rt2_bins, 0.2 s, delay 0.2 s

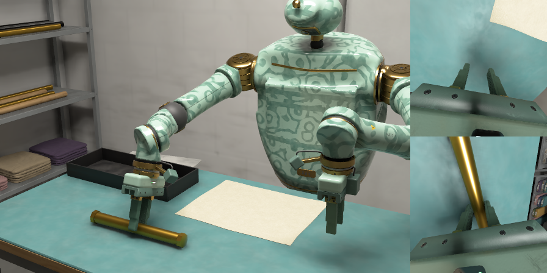R 723 -231 23, 35 0 -93, 93 -1 35, 27. L 619 210 85, -1 2 -100, -100 0 1, 40. Camera 1614 451 604, -83 -46 -31, -48 88 -2

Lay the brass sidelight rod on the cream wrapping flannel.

0 118 135 154 128 128 128 255 128 128 128 128 128 128 162
